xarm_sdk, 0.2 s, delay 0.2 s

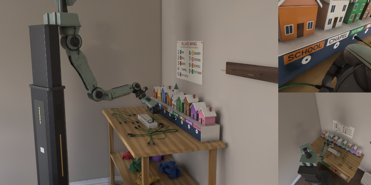R 683 -212 34, 38 2 -93, -1 -100 -3, 0, tips 23 41 129, 25 64 131, 8 54 76, -13 51 67. Base. Camera -1096 -1793 613, 70 69 -17, 70 -71 -2
arm.set_servo_cartesian([682.8, -212.0, 33.9, -178.1, -22.0, -1.6])
arm.set_gripper_position(0)
arm.move_thumb(22.8, 41.0, 129.5)
arm.move_index(24.8, 64.4, 131.4)
arm.move_middle(8.0, 53.8, 75.6)
arm.move_ring(-13.4, 51.2, 67.3)
base.move(0.0, 0.0, 0.0)

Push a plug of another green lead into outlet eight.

arm.set_servo_cartesian([713.4, -110.8, 46.9, -175.1, -19.5, -19.4])
arm.move_thumb(24.9, 60.1, 119.3)
arm.move_index(28.8, 47.4, 120.3)
arm.move_middle(8.0, 53.8, 75.5)
arm.move_ring(-13.4, 51.3, 66.9)
